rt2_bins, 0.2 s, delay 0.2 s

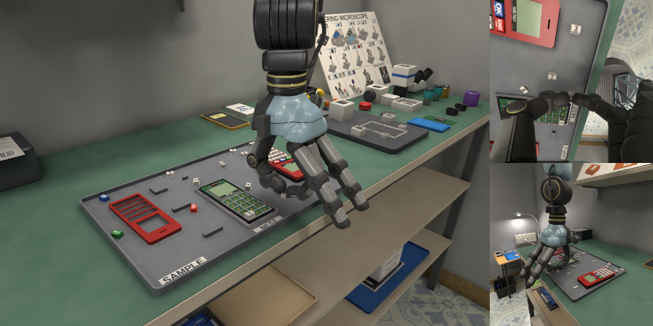R 346 -393 31, -6 1 -100, -97 25 7, 3, tips 0 -15 158, 30 120 162, 0 11 160, -30 119 162. Camera 170 102 345, 41 -80 -44, -89 -46 0

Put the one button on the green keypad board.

0 135 133 130 128 128 199 255 128 128 128 128 129 127 128 128 128 128 128 128
